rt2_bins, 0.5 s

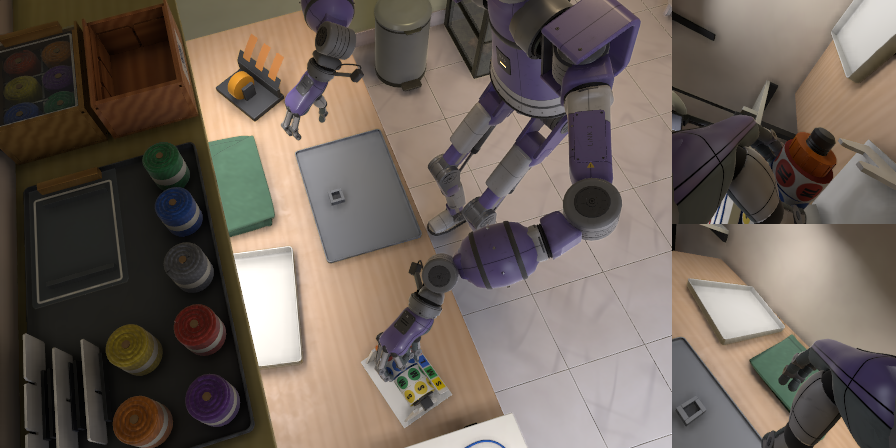R 520 -116 206, 1 1 -100, 100 9 1, 59, tips 15 10 124, 23 84 125, 6 84 125, -10 41 66. L 630 463 125, 17 48 -86, -98 -2 -21, 53, tips 15 -11 124, 24 -79 125, 6 -79 125, -10 -43 55. Base. Camera 801 662 1265, -17 -43 -89, -87 50 -7

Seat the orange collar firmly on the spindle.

0 128 128 128 128 128 128 99 128 128 128 128 128 128 128 128 128 128 128 128 130 127 104 128 128 128 152 128 128 128 128 128 128 128 128 128 128 128 128 128 128 128
